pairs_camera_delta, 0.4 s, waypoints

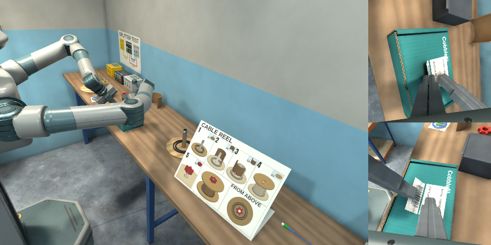R -355 -82 1391, -57 46 68, 69 -19 70, 0. L -401 -84 1370, 39 54 75, 67 -72 17, 0. Base. Camera 755, 8 -86 -51

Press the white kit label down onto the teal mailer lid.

R: position x=-1 y=+3 z=+3 rotation rx=-0.1 ry=+0.1 rz=+0.0 | L: position x=-1 y=+2 z=+0 rotation rx=-0.2 ry=-0.2 rz=+0.3 grip=+14 | base forward=+0 left=+0 turn_left=+0.0
